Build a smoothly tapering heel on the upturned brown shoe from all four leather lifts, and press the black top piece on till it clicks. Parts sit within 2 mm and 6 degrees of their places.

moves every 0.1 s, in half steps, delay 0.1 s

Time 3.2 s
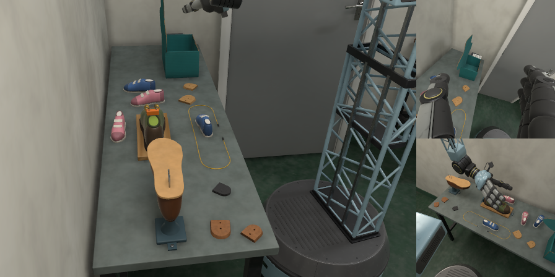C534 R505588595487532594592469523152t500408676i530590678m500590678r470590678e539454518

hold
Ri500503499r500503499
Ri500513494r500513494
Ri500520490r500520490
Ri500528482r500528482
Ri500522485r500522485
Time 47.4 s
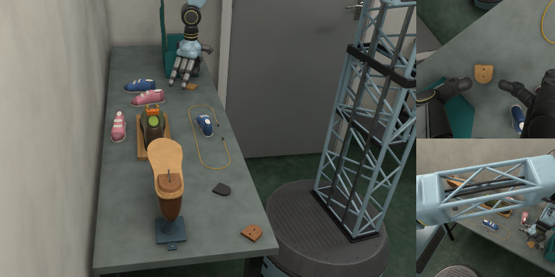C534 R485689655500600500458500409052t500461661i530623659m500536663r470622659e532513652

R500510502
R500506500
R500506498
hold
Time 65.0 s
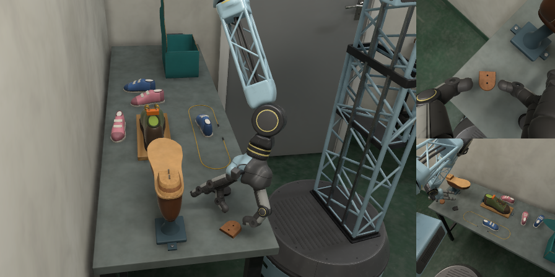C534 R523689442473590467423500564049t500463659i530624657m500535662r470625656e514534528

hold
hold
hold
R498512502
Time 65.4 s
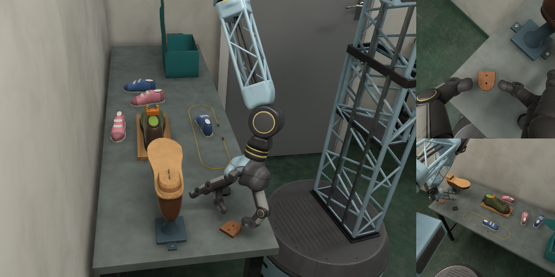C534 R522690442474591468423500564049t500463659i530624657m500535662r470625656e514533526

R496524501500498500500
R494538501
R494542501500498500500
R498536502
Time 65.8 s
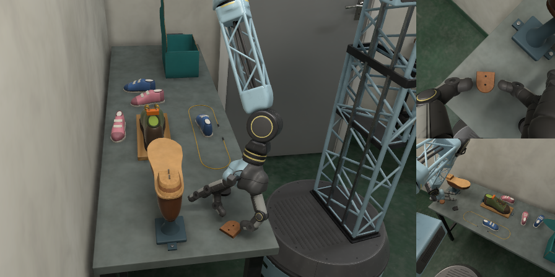C534 R521695442474591468422500563049t500463659i530624657m500535662r470625656e515537526

R500522500
R502510500
Rr500500501
Rr500500501
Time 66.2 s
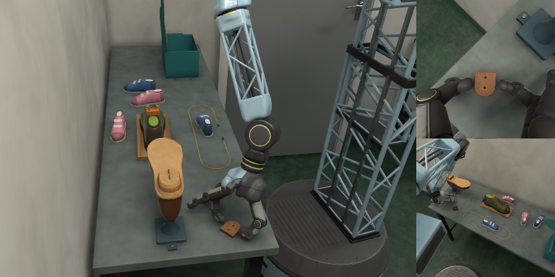C534 R521700442474591469422499562049t500463659i530624657m500535662r470626655e516541524

Rt500502499m500499499r500498502
Rt500505499m500496499
hold
Rm500496499
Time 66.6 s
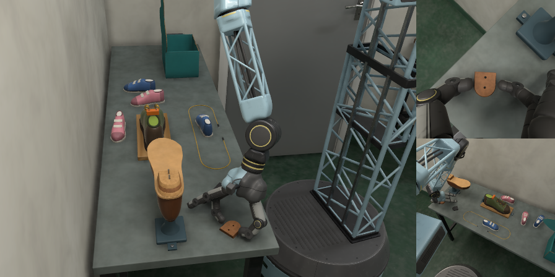C534 R521700442474591469422499563047t500464659i530624657m500534661r470626656e516541524

Rm500496499
Rt500505499m500494499
Rt500506500m500495500
Rt500501500m500499500
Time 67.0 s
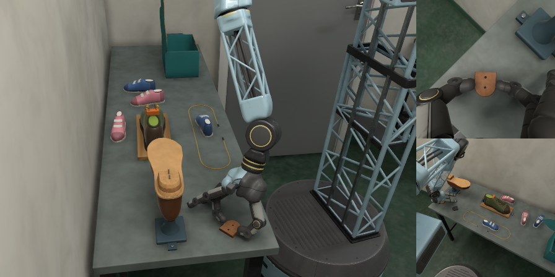C534 R521700442474592469422498563038t500468658i530624657m500529660r470625657e516541524

Rt500502499i500498501m500496498r500499501
Rt500504497i500493506m500491496r500495504
Rt500506497i500493506m500489495r500491508
Ri500492506r500488510
R500502498t500507497i500492506r500488510
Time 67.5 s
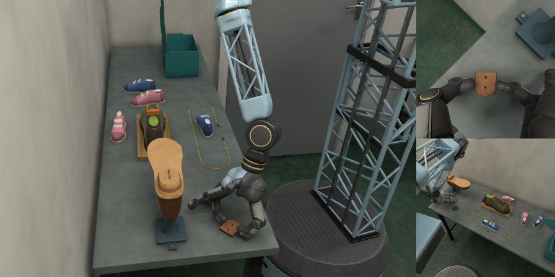C534 R521700443473592470422498563037t500468658i530620661m500529660r470624658e516540524

Ri500492506m500489496r500489509
R502500498i500492505r500490508
R502500498i500492505r500489508
Ri500492505r500489509
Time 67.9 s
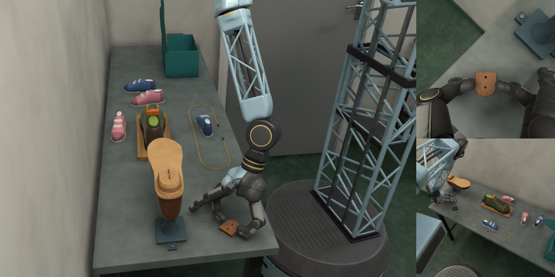C534 R521699443473592470422498563037t500468658i530610668m500529660r470621660e516540523

R502502498i500492505r500488509
R503502496i500492504
R503502496i500493504
R502500498i500495502r500491507
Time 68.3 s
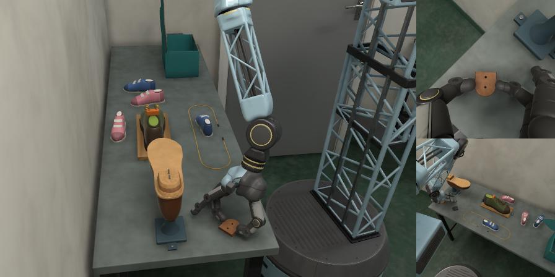C534 R521699443473592470422497563037t500468658i530601674m500529660r470618663e516539523

R502500498i500496502
R502498498
R502494498r500490507
R502488498
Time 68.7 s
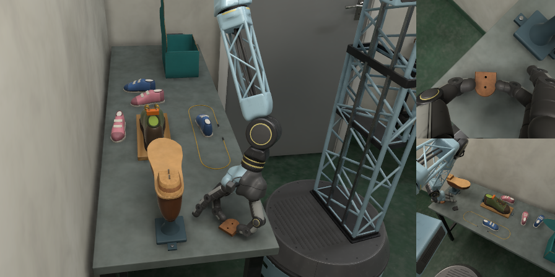C534 R521698442473592470422498563037t500468658i530595676m500529660r470617664e516539524

R502478500
R502472500r500494504
R498472500t500506497m500491496r500495503
R500480500t500504498m500494498r500495503
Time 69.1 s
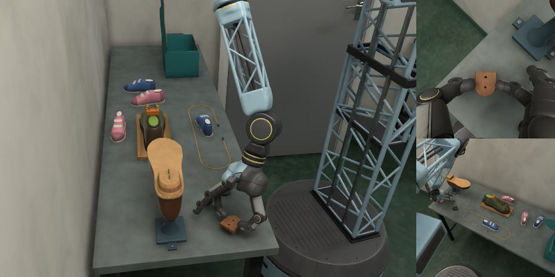C534 R521694442474591469422500563037t500468658i530595676m500529660r470608670e515536525

Rt500503498i500503499m500495498r500499501e497494506
Ri500505498
Ri500505497r500502498
Rt500503499i500504498r500506496
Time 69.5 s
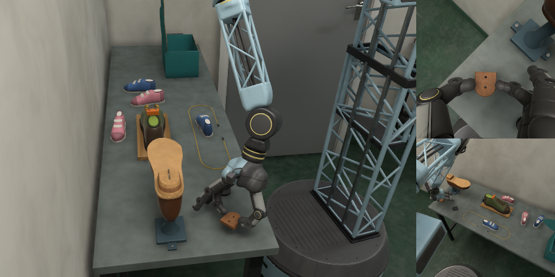C534 R521692442475591468422500563037t500468658i530597675m500529660r470606672e514534526

R502496500
R504486499500506498500
R508470499501514496500
R516446499497528491500t500504499i500501499m500494498
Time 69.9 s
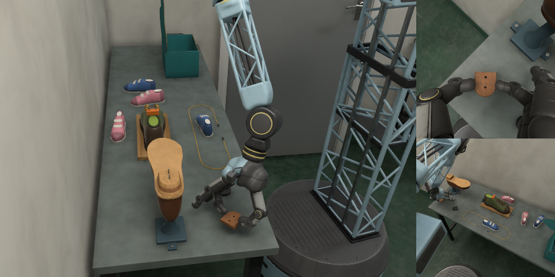C534 R521691442475591469423500564037t500468658i530601673m500529660r470610669e514533526

R518426499494544487500i500498500m500493497r500499500
R515416496493558483500t500505498i500497501m500492497r500498501e483468538
R511416494491566480500t500506498i500495502m500491497r500498501
R505424493489568482500t500506497i500496502m500490496r500494504
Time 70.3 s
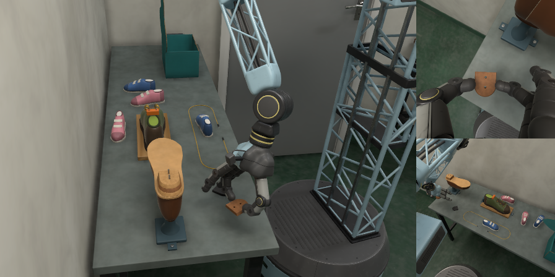C534 R525677442474593473446509583037t500468658i530600674m500529660r470610669e512526531

R497428491489570482500t500507497i500496502m500489496r500493504
R490432490491570482500
R481436491493570485500
R476442488494570485500r500496502e495498517
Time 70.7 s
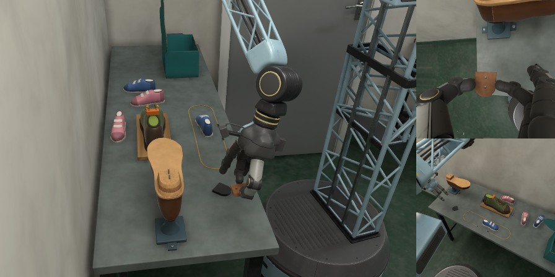C534 R525661440474594479495521598037t500468658i530596676m500529660r470603673e509523539

R470446487498570486500
R462450485503570484500
R456454484508570487500r500497501
R448462481514568488500e511502461
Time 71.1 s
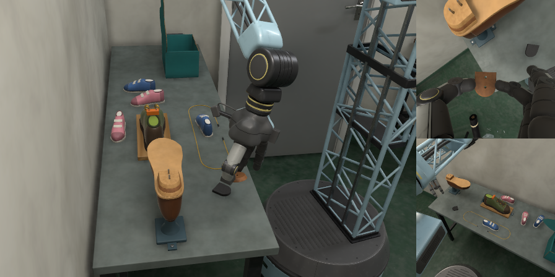C534 R518649438477597490547520586037t500468658i530595676m500529660r470600674e509522540

R445468480520566489500r500497501e517512448
R440474482524562492500r500497501e523516437
R440478482527556495500e530518422
R444492482529548497500e537532415
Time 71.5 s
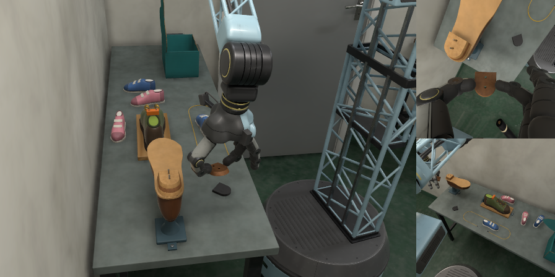C534 R507642435486598512583506555037t500468658i530595676m500529660r470596675e512523531

R446496483526540500500e540532420
R448496485524534502500
R457502491518524501500
R467510492514516502500
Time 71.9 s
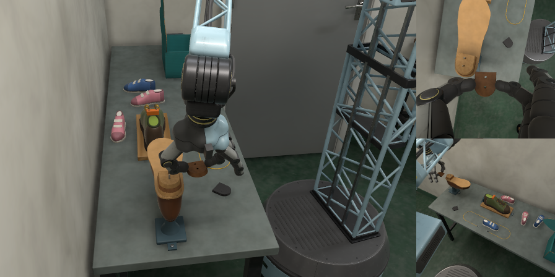C534 R496640432496594533596495526037t500468658i530595676m500529660r470595676e520529514

R477510494508508503500t500506497m500491496
R488508498504504503500t500507497m500490496
R496504501t500506497m500491496
Rt500504498m500494498
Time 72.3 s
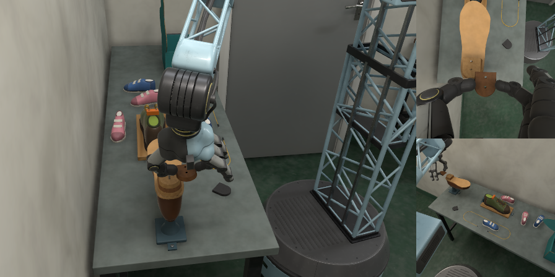C534 R491642431498592540598494517037t500468658i530595676m500529660r470595676e525535506

Ri500502499m500495498r500502499
R500500500500500502500i500504498r500504498
Ri500506498r500506497
Rt500503499i500505498
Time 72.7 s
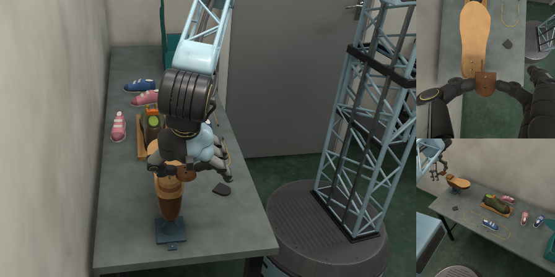C534 R491642431498592540598495517037t500468658i530596675m500529660r470596675e525535506

Rt500504498i500504498m500493497r500505498
Rt500507498m500489496r500503499
Rt500509496i500499500m500486494r500499501
Ri500496502r500495502
Ri500495503m500485494
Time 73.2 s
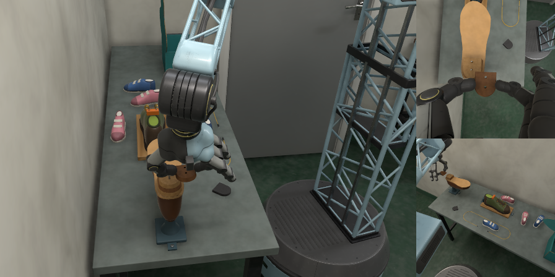C534 R491642431497592540598495517037t500468658i530601673m500529660r470602673e525535506

Ri500495502r500495502
Ri500496502
R500500502
R490502509502500500500
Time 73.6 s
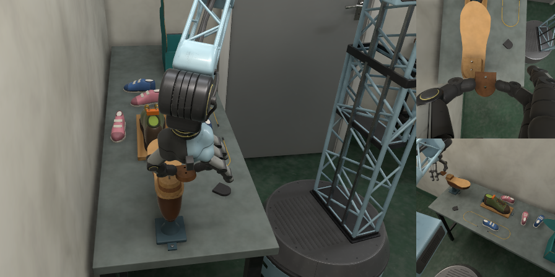C534 R491642431497592540598495517037t500468658i530596676m500529660r470597675e525535506

R477504514502500502500r500498501
R465508525501500504500
R458510529501500504500
R461512528501500504500
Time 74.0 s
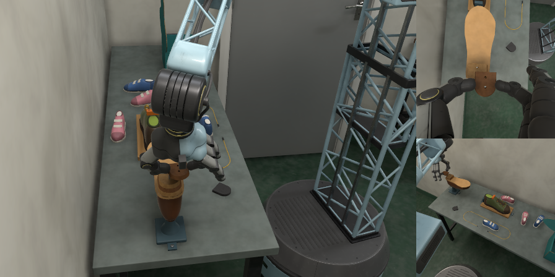C534 R485643435496591541598497517037t500468658i530595676m500529660r470595676e525535507

R472516520
R486518510
R495518503
R500516500
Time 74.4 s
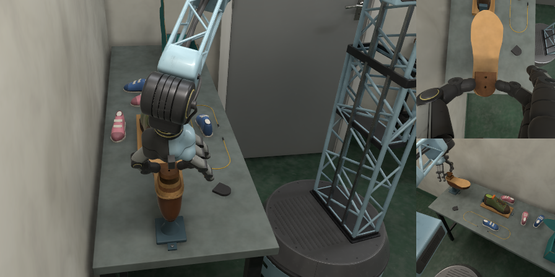C534 R480647438495591541599498517037t500468658i530595676m500529660r470595676e524537508

R502514500
R500508500
hold
R500500500
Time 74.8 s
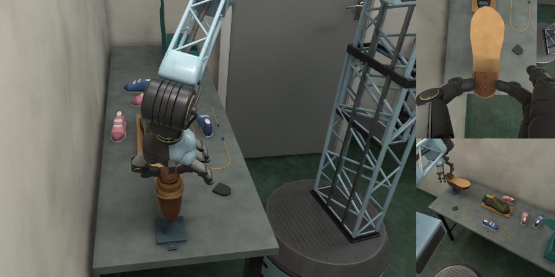C534 R480649438494591541599498517037t500468658i530595676m500529660r470595676e525539507

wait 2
R500506502
R500512502t500507497m500489495
R502512500t500502499m500496499
R500506500t500499500m500500501
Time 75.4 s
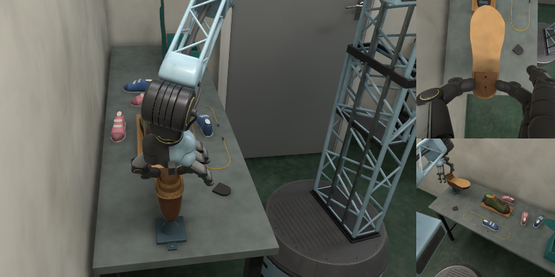C534 R480651438494591541599498517037t500468658i530595676m500529660r470595676e525540507

Rm500501500
Rt500499500
R500502500t500498500m500502500
Rt500496500m500503500
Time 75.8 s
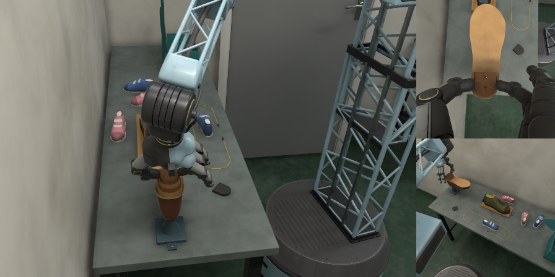C534 R480651438494591541598498517039t500467658i530595676m500530660r470595676e525541507

Rt500493502i500510495m500507501r500510495
Rt500496502i500517491m500505502r500519489
R500496500t500498501i500520488m500503501r500520488
R500486500t500499501i500516489m500501501r500519487
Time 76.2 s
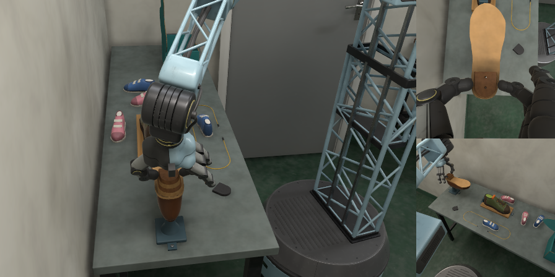C534 R480652438494591541598498517049t500462659i530603673m500535661r470603672e526541507

R500474502i500513490r500513490
R503458505494494501500i500510492
R509446510487486502500r500505496
R511446518481480503500
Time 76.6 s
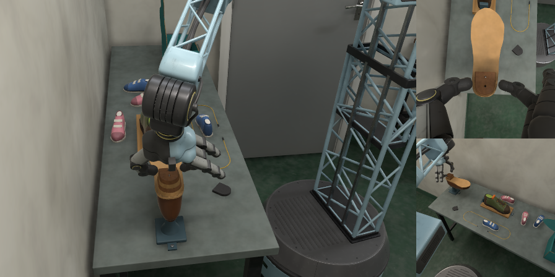C534 R481647438493591540598499519051t500462660i530621660m500536662r470621659e523536510

R518458525477476502500
R522464528477474502500i500501499
R523466530477474504500
R526472535477470506500
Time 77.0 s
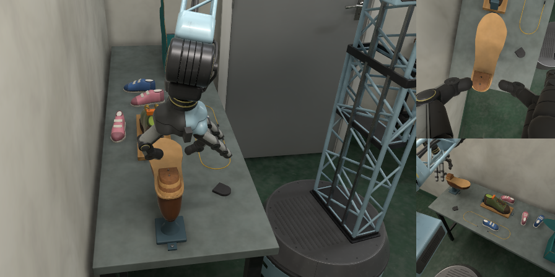C534 R484637442485596524593506535051t500461660i530624658m500536662r470624657e512521529

R533480542476466508500e472458607
R537486547476460510500e477462612
R542494554477452514500e483462611
R548504561481444519500e488468605
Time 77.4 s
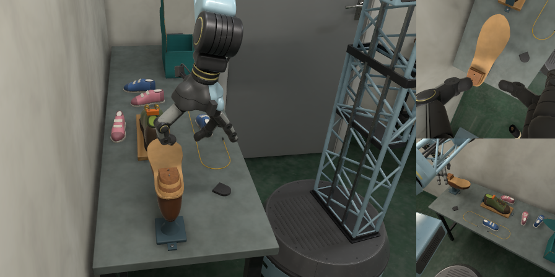C534 R490633450474597502581520555051t500461660i530624657m500536662r470624657e507511551

R552516566488436522500e492478592
R552528564494432523500e495490574
R549540559502432523500e499496551
R545548554510432524500e499498528
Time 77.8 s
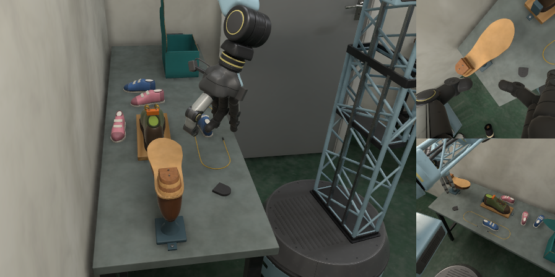C534 R500635463463591479545537581051t500461660i530625657m500536662r470624657e505506570

R541556548516434523500e499502504
R535562543521434522500
R532574540523434520500
R526576535523434520500
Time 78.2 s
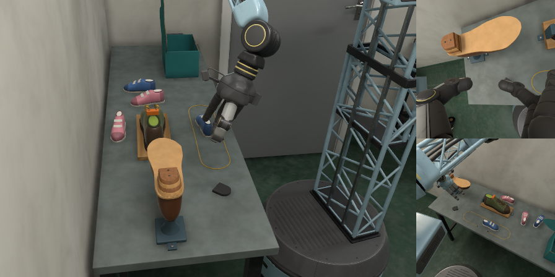C534 R509647473461587469494531595051t500461660i530625657m500536662r470624657e505507571

R523582530519434519500
R520590528517434519500
R516602525511434520500
R513610520505436519500
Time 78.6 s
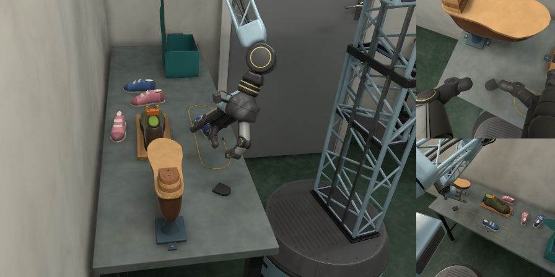C534 R514664479464586463445512583051t500461660i530625657m500536662r470624657e505512565

R510600514501450516500
R505580509498466514500
R503552505496480510500
R502530502497490504500
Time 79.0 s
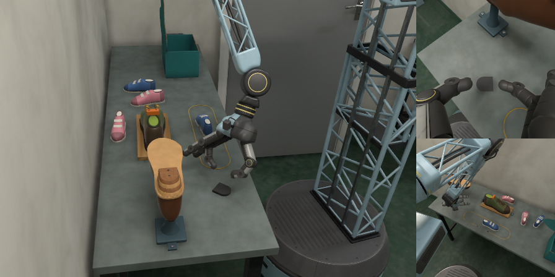C534 R516685482469583453417501556051t500461660i530625657m500536662r470624657e505530566

R498516500
R498510500500500502500
R500504500500500502500
R500502500
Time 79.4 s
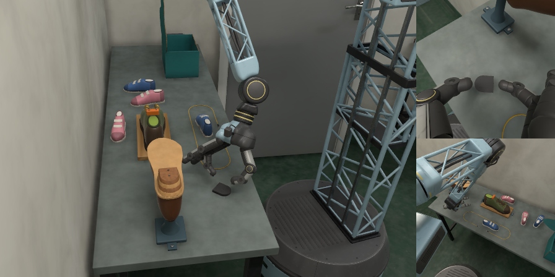C534 R516690482470581450415500552051t500461660i530625657m500536662r470624657e505535568

hold
hold
hold
R500510498
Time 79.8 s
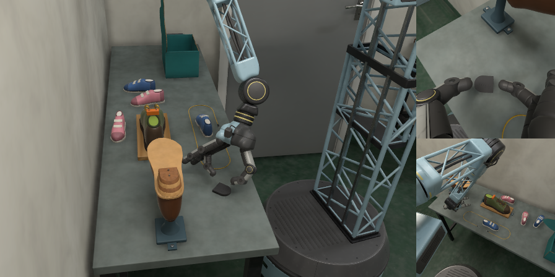C534 R516690482470581450415500552051t500461660i530625657m500536662r470624657e505535568

R502524498
R502538498
R502542500498502500500
R502534500
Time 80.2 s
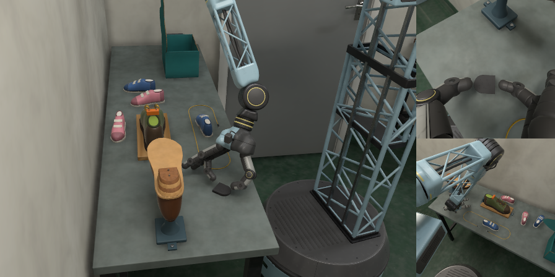C534 R516696482470581450415500552051t500461660i530625657m500536662r470624657e506540568

R500522500
R500516500t500502498m500498498r500499501
R500510502498500498500t500505498m500495498
Rt500505498m500495498
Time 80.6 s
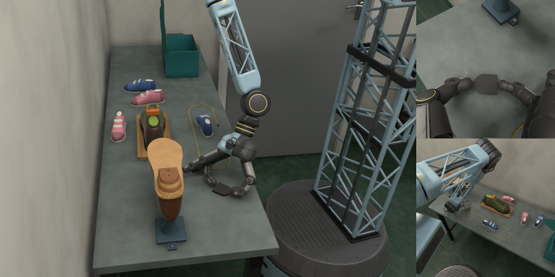C534 R517699481468581451415497552050t500462659i530625657m500535661r470627654e507544566

R497506504m500495499
Rm500495500
Rm500495500
Rt500498501m500498499
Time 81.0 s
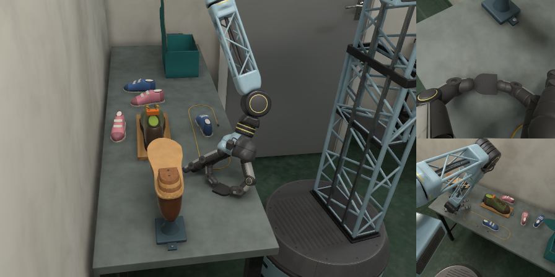C534 R517700482467581452415497552042t500466658i530625657m500531660r470627655e507544565

Rt500501500i500495504m500494497r500493506
Rt500504499i500493506m500491496
Ri500493506
Rt500506497i500492506m500491497r500493506
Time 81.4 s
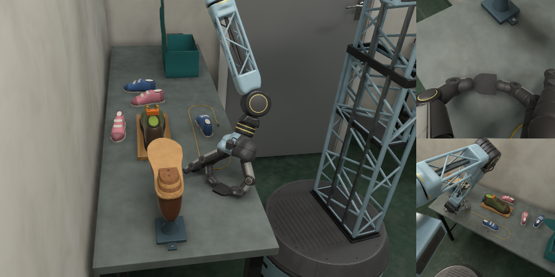C534 R517699482467581452415496552042t500464659i530620661m500529660r470626656e507544565

Ri500492506r500493506
R500504500i500492506
R500498500i500492505
R500488500i500492505r500493506
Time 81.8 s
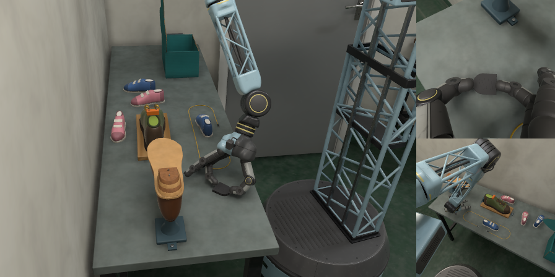C534 R516699482467581452415496552042t500465658i530611668m500530660r470625656e507544565

R500474500i500492505r500493506
R500462500i500492505r500492506
R500464502i500493504r500492506
R500474500i500496502r500492506
